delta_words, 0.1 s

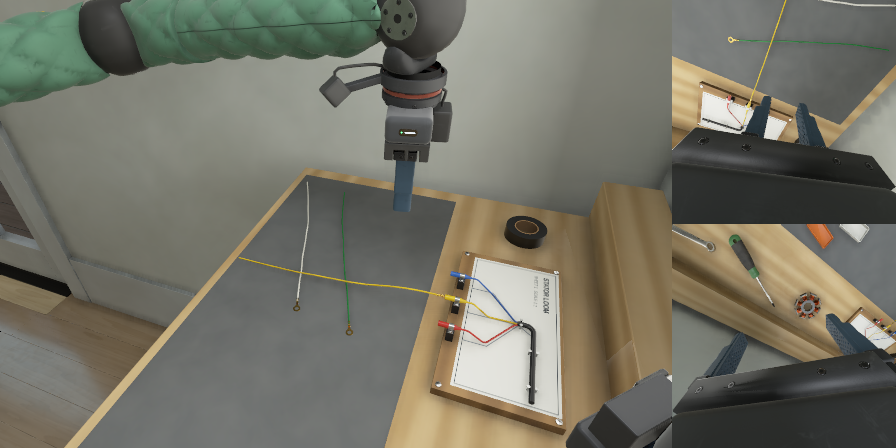R 97 180 -4, 0 100 0, -40 0 91, 110. L 77 300 457, 0 100 0, 17 0 99, 36. Camera 438, -2 61 79, 100 3 0

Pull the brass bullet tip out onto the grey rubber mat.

R away 1 tipaway 0 L right 22 down 25 near 41 cw 5
